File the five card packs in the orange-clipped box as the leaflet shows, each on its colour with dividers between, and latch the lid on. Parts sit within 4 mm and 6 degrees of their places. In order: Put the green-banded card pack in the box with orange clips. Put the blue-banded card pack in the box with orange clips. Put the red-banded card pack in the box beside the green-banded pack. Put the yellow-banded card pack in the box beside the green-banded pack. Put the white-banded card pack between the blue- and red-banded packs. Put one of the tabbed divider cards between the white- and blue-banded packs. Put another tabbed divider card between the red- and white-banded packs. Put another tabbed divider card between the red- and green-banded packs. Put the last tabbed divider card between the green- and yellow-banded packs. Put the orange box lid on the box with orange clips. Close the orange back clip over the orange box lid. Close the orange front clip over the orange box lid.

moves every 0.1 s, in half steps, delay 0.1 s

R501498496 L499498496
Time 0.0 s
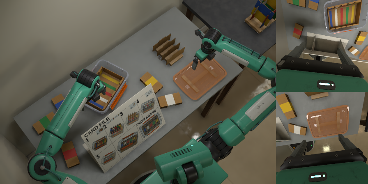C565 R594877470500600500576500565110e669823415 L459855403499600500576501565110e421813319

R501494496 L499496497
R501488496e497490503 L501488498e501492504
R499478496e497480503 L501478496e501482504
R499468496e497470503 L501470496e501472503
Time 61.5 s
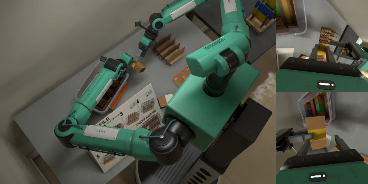C565 R515885475464580452535559573084e614804533 L500882468536579549546439564026e442824358

R565544453528476497500 L460524503474496514500
R565544453528476497500 L461526501476496516500
R563544452527476495500e477514499 L461524501475496517500
R564544451527474495500e469520497 L460524503475494517500
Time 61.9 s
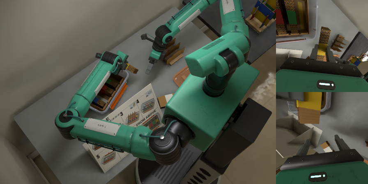C565 R529895465473589464521542588084e611806533 L491888469526590534549457576026e443819366

R566544452525474494500e468528494 L458524502475494517500
R565544453526474493500e465534495 L460524500476494516500
R565544453524474492500e459540490 L460522503476494516500
R563542452524474492500e453544489 L460522503478494517500
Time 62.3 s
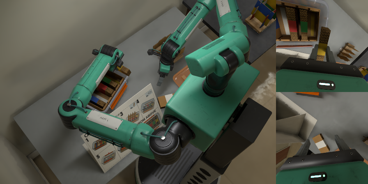C565 R542905456483596477505524597084e605813531 L482894470513598517550478584026e446816376

R562542454523474491500e449548484 L462520500478496517500
R565542453523474491500e445552479 L467516500480496516500
R564540455521474490500 L476510501486496510500
R558538456519474488500e459562472 L487506499493498507500
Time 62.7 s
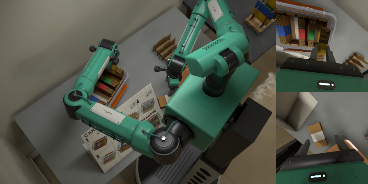C565 R554913448492599489489510599084e597821529 L475898471503600504548495587026e450815383

R545528467514482490500e484558473 L492502497
R531518477509488494500e493540481 L499500497499500502500
R515508488505494496500e494518491 L502498497
Re495504497
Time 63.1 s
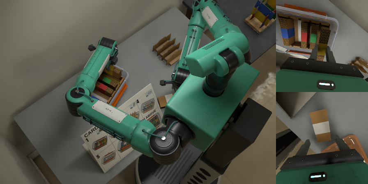C565 R564919441499600499475501597084e592833523 L473899471500600500548500588026e451814385

hold
hold
hold
hold
R500510500 L499510497
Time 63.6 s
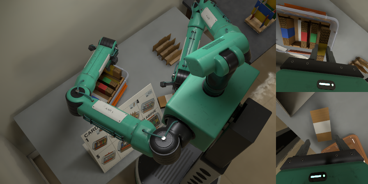C565 R564920441500600500474500597084e591834523 L473899471500600500548500588026e451814385

R501522503 L499524497
R500538504500498500500 L501542498
R498548506 L500554500500500500500
R498550503e495514492 L501562498
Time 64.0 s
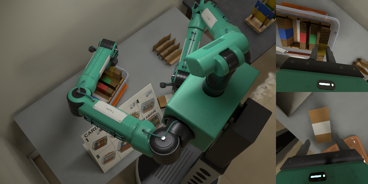C565 R564926442500600500473500596084e592836522 L473906471500600500548500588026e453819386

R500544500 L499558497
R499536497 L500550496
R501526498502500501460e511518493 L500536496
R501514498502500501460e515514495 L502524497
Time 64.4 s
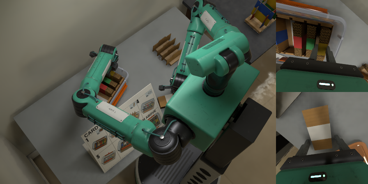C565 R564935443500600500473500596084e592840520 L473918471500600499548500588026e457825388

R501504498500500500460 L502516497500500500510
R499498497500500500460 L501508498500500500507
R499498497500500500490
R499498497500500500490
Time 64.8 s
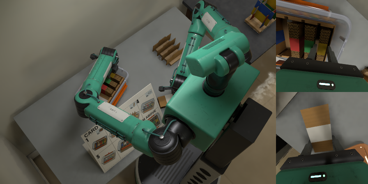C565 R564936443500600500473500596061e594841519 L473921471500600499548501588033e458827388

R501498498500500500490
hold
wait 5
R499482497 L499482497
R501462498499498502500 L501462498
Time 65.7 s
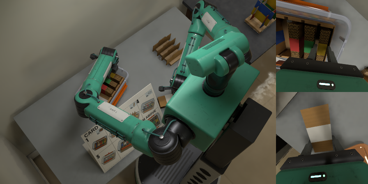C565 R564936443500600500473500596061e594841519 L473921471500600499548501588033e458827388

R502434508500494504500 L509432501503506495500
R504418519498486506500 L521414501505510489500
R506424535498478511500e559436535 L530412505508516484500
R508442548498470515500e584434532 L542422508509522478517
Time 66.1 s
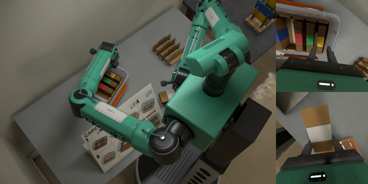C565 R564922446497600499466500594061e597833524 L476906472505600502552496585033e453821386

R506454554498466518500e602440522 L549430509511526476500
R504456554500466519500e604438516 L550430510513526475500
R497458550501466517500e591440510 L549432509516524475500
R489456547503466518500e582444502 L545432507516524475500
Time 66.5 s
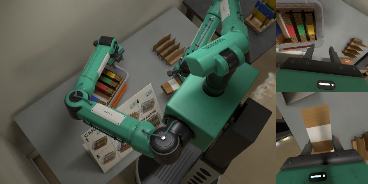C565 R566912457485599495445496583061e618820529 L486891474523597508564479573050e450817382

R481454545503466518500e572446498 L545432507518524476500
R477454544503466518500 L546432510519524477500
R473454542504466519500 L547432511519524477500
R470452540506468520500 L548430509521524478500
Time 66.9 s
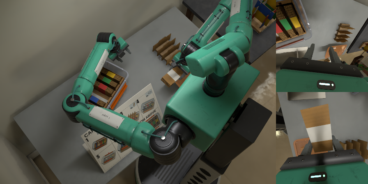C565 R561901468473596491425485564061e636806529 L497875477544589515571456554050e448818379

R466452535506468520500e544468490 L547430508521522478500
R463452536506468520500e539476487 L547430508523520479500
R460452536508468521500 L547432508523520479500
R460452534508468521500 L542436508522518481500
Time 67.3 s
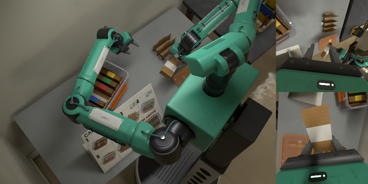C565 R554892476463592487416473547061e643801527 L506862479557579520571440537050e448819378

R456452532510468521500 L532448506519514486500
R456454529510470521500 L522466502514508490500
R454454528510470521500 L510484499
R451456526512472522500
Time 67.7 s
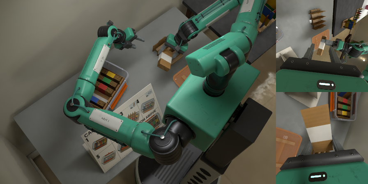C565 R543882484452586483413456522061e648796525 L512853481567571523567429523050e449822379

R447456521514472523500
R446458518514472523500
R443460516514472523500
R439462514514474523500
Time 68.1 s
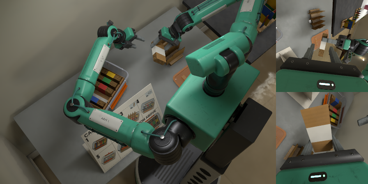C565 R533874488443580481418442502061e646794526 L512853481567571523567429523050e449822379

R439464511514474523500
R443464511515476521500e465488514
R458472507513484517500e470488510
R473480502509490513500 L502496497
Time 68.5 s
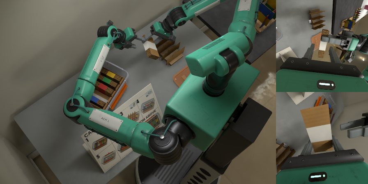C565 R520866491435573477430431481061e639793529 L512853481567571523567429523050e449822378

R487490499
L502498497
hold
hold
hold
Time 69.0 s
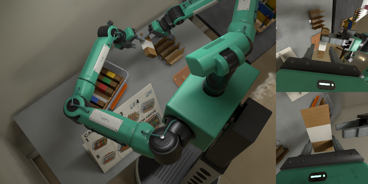C565 R518865492433571477433429477061e637792529 L512853481567571523567429523050e449822379

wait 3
L507504497
L515510498
L526518500500502500500
L531522503
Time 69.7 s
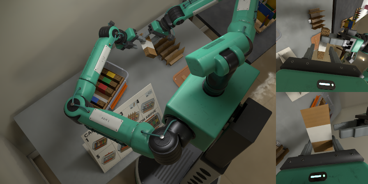C565 R518865492433571477433429477061e637792529 L514855481567571523567429523050e450822379

L528522504
L521516501
L508508498
hold
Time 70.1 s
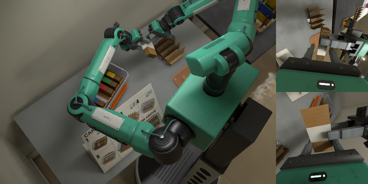C565 R518865492433571477433429477061e637792529 L519859483567571523567429523050e452825381

L499498497
L501498498500500500460
R502498497500498500500 L502498497500500500460
L500498496500500500460
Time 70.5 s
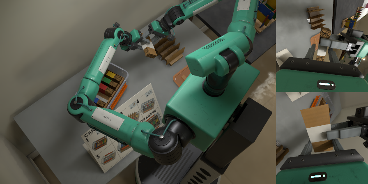C565 R518865492433571477433429477061e637792529 L519860483567571523567429523033e453825382

L499498494500500500473
hold
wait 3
R501498498502500501523
hold
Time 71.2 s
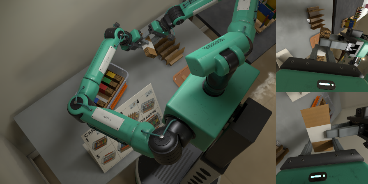C565 R518865492433571477433429477061e637792529 L519859483567571523567429523026e453825382

hold
hold
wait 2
R507492497
R518480502
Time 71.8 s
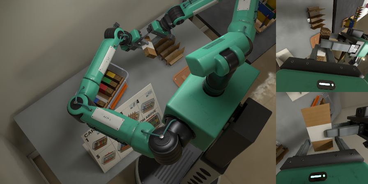C565 R518865492433571477433429477084e637792529 L519859482567571523567429523026e452825381

R535474508498504496500 L494502494498498503500
R555478514493510489500 L485510486494496506500
R560494514490516482500 L467520474489490510500e484482485
R549522512489520476500 L446534461481486514500
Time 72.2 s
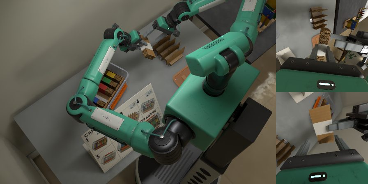C565 R527861495436573478429432483084e647791526 L517861481564573522568432527026e452824381

R540542508489524472460 L431544452478482519500
R535548508489526472460 L423548449477480521500
R536548506491526473460 L422548448477478521500
R538548507491526473466 L425548446477478521500
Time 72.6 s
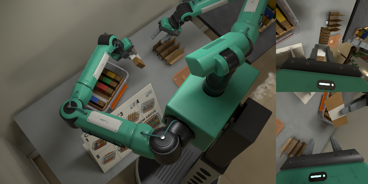C565 R535869497447583482416446502044e650792524 L502871471551584518571448546026e446819374

R538546507493528474500 L427546447479478522500
R538546507493530474500 L426548449481478523500
R538546507494530475500 L424548447482476524500
R538548507496528476500e480502509 L424546447482476524500
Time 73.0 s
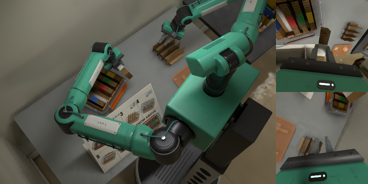C565 R544880499460591486410464523020e649793525 L486882461534593511569467565026e442816367

R538546507496528476500 L422546448484474525500
R537544509496530476500 L422546448486474526500
R538546507499532476500e484516506 L424544447487474525500e491488480
R538546507501532477500 L428542450489476524500
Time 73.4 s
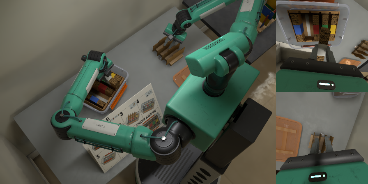C565 R552891502476597491413482546020e646795526 L467893449512599504557489581026e439813359

R538546507501532477500 L437536458492480521500
R537544509502532478500 L456526468493486515500
R538544507504530479500 L475514480496490510500
R538544507506530480500
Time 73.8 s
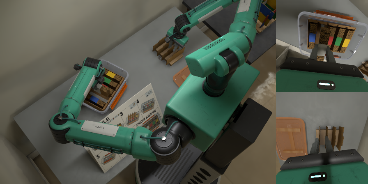C565 R560900504489599496423494564020e643797527 L457899443501600500549499587026e438813357

R532536506503526483500 L499500497
R522524502503520488500 L501498498
R513514501503512492500
hold
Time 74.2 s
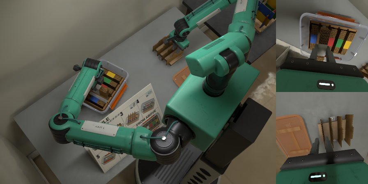C565 R566908506499600500435500576020e639800529 L457899442500600500547500588026e438813356

R502498497
hold
hold
R502508501 L501510498
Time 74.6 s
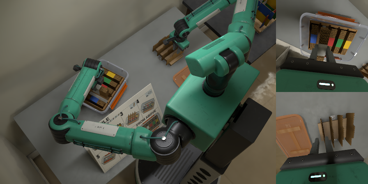C565 R566908506500600500435500576020e639800529 L457899442500600500547500588026e438813356

R503520507 L501524498
R505534510500498500500 L501544498
R505540510 L499558497500500500500
R502536504 L499566497
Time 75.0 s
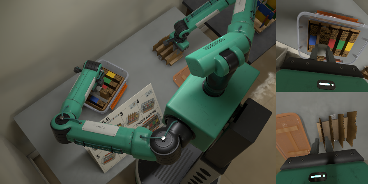C565 R567913508500600500435500576020e637801529 L457906442500600500548500588026e439815357

R501526498500500500480 L499560497
R500514496 L502552497
L502540497
L499526497
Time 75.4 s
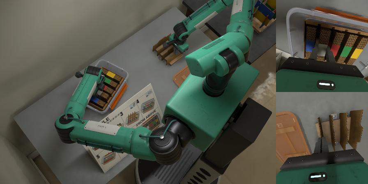C565 R567919508500600500435500576002e635804529 L457920442500600500548500588026e443824360

L502516497500500500510
L501506498500500500507
L501500498
hold
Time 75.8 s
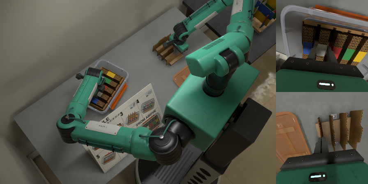C565 R567919508500600500435500576002e634804529 L457922442500600499548500588033e443825360

hold
hold
L501498498500500500467
hold
hold
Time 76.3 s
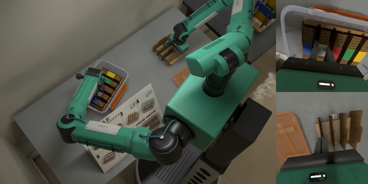C565 R567919508500600500435500576002e634804529 L457922442500600499548500588026e443825360

hold
L499496497
L499492497502500501500
hold
L501500498
L500504500500500500510
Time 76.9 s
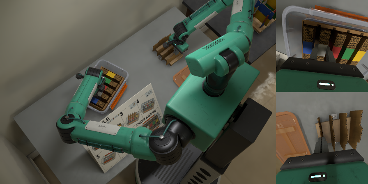C565 R567919508500600500435500576002e634804529 L457921442500600500548500588026e443825360

L501502498500502500507
hold
L499498497502500501500
hold
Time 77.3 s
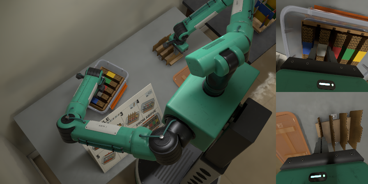C565 R567919508500600500435500576002e634804529 L457922443500600500548500588033e443825360

hold
hold
L502488497
L502476497
L497454493
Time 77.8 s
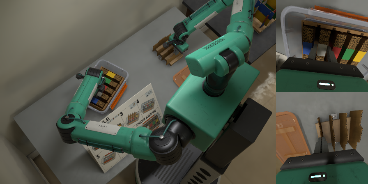C565 R567919508500600500435500576002e634804529 L457920443499600500548500588033e442824360

L494440487
L484448466
L477468450498500499500
L478486453
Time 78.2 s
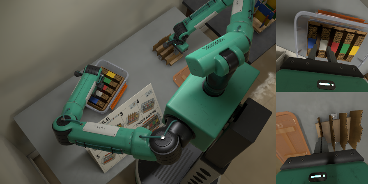C565 R567919508500600500435500576002e634804529 L455911440499600501548500588033e440819355

L485494467
hold
L499500494
hold
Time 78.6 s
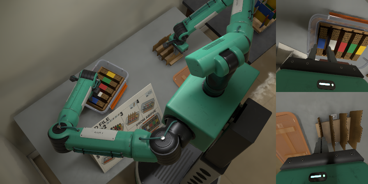C565 R567918508500600500435500576002e635804529 L452909433500600500548500588033e438817349

hold
L500514496
L500530493
L500540493
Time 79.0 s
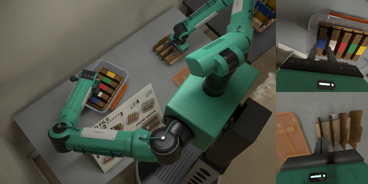C565 R567919508500600500435500576002e635804529 L452912432500600500548500588033e438819349

L500538496
L502534497
L500524496
L499512497
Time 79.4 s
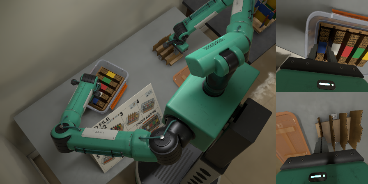C565 R567919508500600500435500576002e635804529 L452919432500600499548501588033e440822350

hold
hold
L502498497500500500467
hold
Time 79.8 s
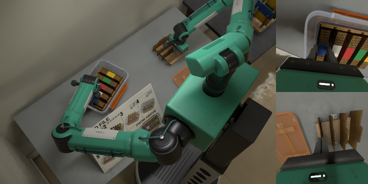C565 R567919508500600500435500576002e635804529 L452921432500600500548500588032e440823350

L499498497
hold
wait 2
L502492501
L503490502
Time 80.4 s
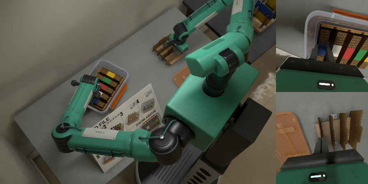C565 R567919508500600500435500576002e635804529 L452921432500600499548501588026e440823350

L502496504
L502506501500500500510
L501506498500498500507
hold
